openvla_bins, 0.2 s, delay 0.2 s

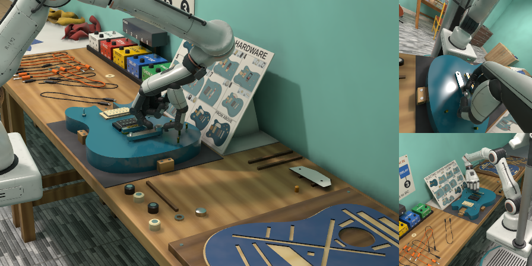R -110 -8 1635, -7 91 41, -98 -15 16, 13, tips 24 42 155, 25 91 157, 9 62 105, -14 57 94, -30 56 84. Base. Camera 1520, 2 -91 -41

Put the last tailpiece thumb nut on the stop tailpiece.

129 123 124 128 123 126 30 129 126 128 127 130 128 128 128 128 128 128 128 128 128 128 128 128 128
